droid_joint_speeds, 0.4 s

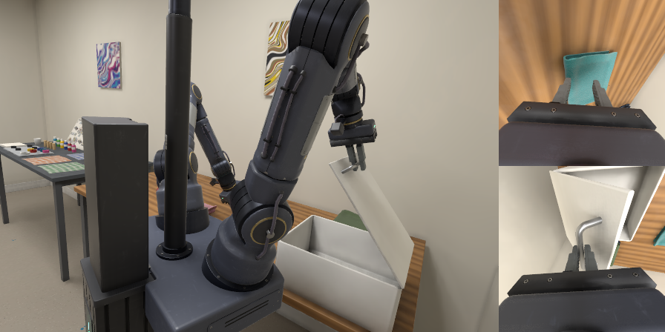R joints 21 -2 45 109 -38 65 15, 413 -203 405, 39 -15 -91, -27 92 -27, 10. L joints 44 35 17 126 -150 15 34, 424 326 81, 47 -4 -88, 86 23 45, 42. Torso joints 591. Base. Camera -289 -577 550, 62 75 -23, 78 -62 8

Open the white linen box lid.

[0.14, -0.12, -0.27, -0.21, 0.40, -0.04, -0.56, 0.93, 0.00, 0.00, 0.00, 0.00, 0.00, 0.00, 0.00, 0.62, 0.000, 0.000, 0.000, 0.000]
